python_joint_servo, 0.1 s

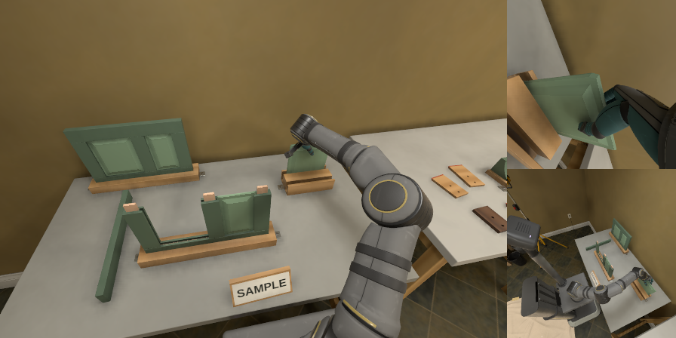R joints 48 52 63 75 91 -52 -158, 645 -178 145, 1 -50 -87, 100 0 0, 12, tips 13 25 105, 18 49 106, 4 49 106. Torso joints 462. Base. Camera 28 138 662, 73 -13 -67, -18 -98 0
arm.servo_j([0.835, 0.914, 1.101, 1.308, 1.597, -0.903, -2.758])
arm.gripper.move(0.012)
arm.move_thumb(0.013, 0.025, 0.105)
arm.move_index(0.018, 0.049, 0.106)
arm.move_middle(0.004, 0.049, 0.106)
torso.move(0.462)
base.move(0.000, 0.000, 0.000)

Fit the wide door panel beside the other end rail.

arm.gripper.move(0.000)
arm.move_thumb(0.014, 0.040, 0.101)
arm.move_index(0.017, 0.039, 0.103)
arm.move_middle(0.004, 0.047, 0.104)
